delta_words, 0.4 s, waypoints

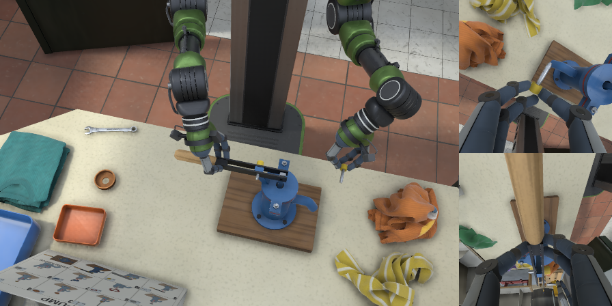R -16 1009 498, 36 93 -9, 23 1 97, 16, tips 0 -16 144, 12 16 146, -12 17 146. L 300 1031 505, -5 98 -19, -98 -8 -17, 3, tips 0 12 145, 12 -15 146, -12 -1 144. Camera 1277, 1 89 46, 100 -1 0

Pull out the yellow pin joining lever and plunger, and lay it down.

R right 1 up 2 tipaway 0 close 14t500525488i500478490m500478490 L right 40 down 90 near 10 tipaway 5 ccw 1 tipright 1 close 3t500497499i500509497m500498501
